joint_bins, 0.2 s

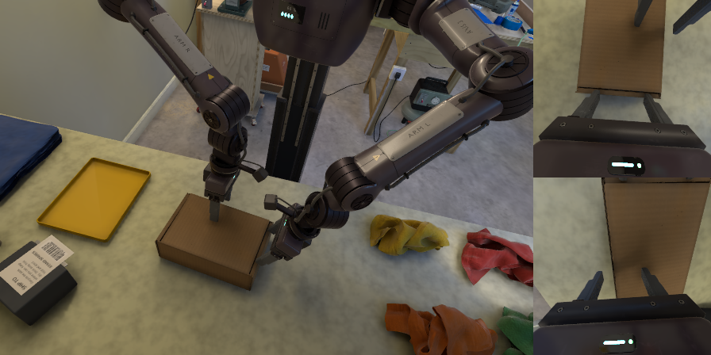R joints 87 18 -118 94 -59 -13 72, 458 -53 90, 14 0 -99, 99 5 14, 69. L joints 87 33 -124 85 -32 15 57, 511 94 87, 2 -44 -90, -100 -3 0, 80. Torso joints 853. Base. Camera 897 148 741, -66 -15 -74, -34 93 12

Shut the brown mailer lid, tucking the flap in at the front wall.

125 126 125 124 132 127 126 160 127 128 128 127 128 128 128 184 129 128 128 128
